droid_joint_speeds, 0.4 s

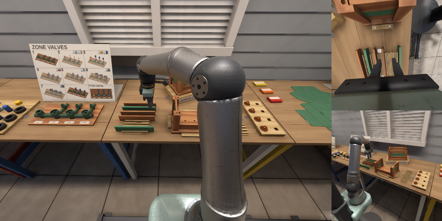R joints -11 25 21 88 -10 69 -56, 520 239 988, 0 -1 -100, -100 0 0, 30. Torso joints 432. Base. Camera 14 151 1446, 71 1 -71, 1 -100 0

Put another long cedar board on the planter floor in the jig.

[-0.37, 0.50, -0.02, -0.36, -0.16, -0.12, 0.35, 0.73, 0.000, 0.000, 0.000, 0.000]
